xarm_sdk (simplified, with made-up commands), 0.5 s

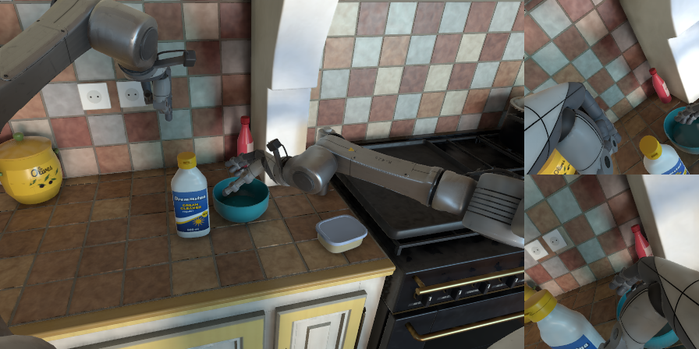R 831 48 165, 27 82 -50, 95 -31 0, 93, tips 9 -5 134, 25 105 136, 7 104 136, -12 105 131. L 813 178 340, 17 -7 -98, -98 12 -17, 0, tips 23 -48 87, 19 -52 135, 6 -47 81, -11 -43 71. Camera 82 181 620, 83 -24 -51, -26 -96 2
right.set_servo_cartesian([831.3, 47.7, 164.7, 179.9, -60.1, 71.8])
right.set_gripper_position(765)
right.move_thumb(9.5, -4.9, 134.2)
right.move_index(25.4, 105.1, 135.9)
right.move_middle(6.7, 104.2, 135.6)
right.move_ring(-11.6, 104.9, 131.4)
left.set_servo_cartesian([812.6, 178.0, 339.8, -170.0, -3.0, -97.3])
left.set_gripper_position(0)
left.move_thumb(22.5, -47.8, 86.7)
left.move_index(19.0, -51.6, 134.5)
left.move_middle(6.2, -47.5, 80.7)
left.move_ring(-10.6, -42.9, 71.4)

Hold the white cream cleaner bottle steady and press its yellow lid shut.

right.set_servo_cartesian([830.7, 41.6, 166.5, 180.0, -60.1, 71.8])
right.set_gripper_position(759)
right.move_thumb(9.3, -4.2, 134.2)
right.move_index(25.3, 105.3, 135.9)
right.move_middle(6.7, 104.8, 135.6)
right.move_ring(-11.6, 105.5, 131.4)
left.set_servo_cartesian([811.3, 179.3, 340.9, -170.1, -2.9, -97.3])
left.move_thumb(22.0, -48.1, 87.5)
left.move_index(18.8, -52.1, 134.6)
left.move_middle(6.2, -47.7, 80.9)
left.move_ring(-10.6, -42.9, 71.3)
